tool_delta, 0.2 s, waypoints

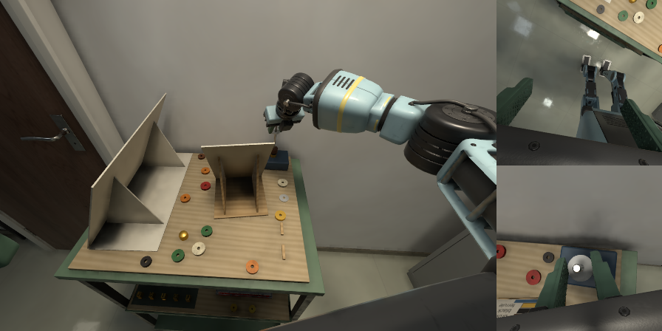R 96 389 608, -12 85 52, 97 -1 24, 29. L -276 174 67, 0 100 0, 98 0 20, 110. Base. Head -12 43. Camera 562, 0 68 73, 100 0 0

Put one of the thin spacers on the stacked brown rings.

R467500553500500500497 L500499499500500500500 B500500500
